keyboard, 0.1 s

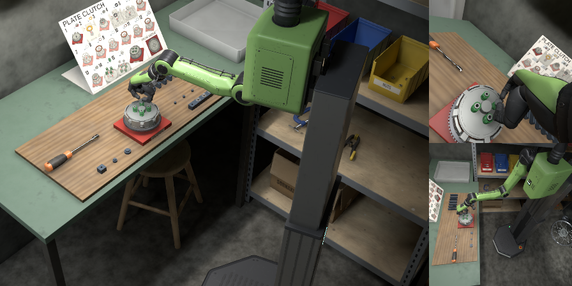R -209 1351 1636, 0 100 0, -87 0 50, 4, tips 18 33 106, 18 58 108, 7 45 70, -10 42 62. Base. Camera 2317, 3 69 73, 100 -4 0

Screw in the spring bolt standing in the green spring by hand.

> thumb -4 1 0 index 4 -2 0
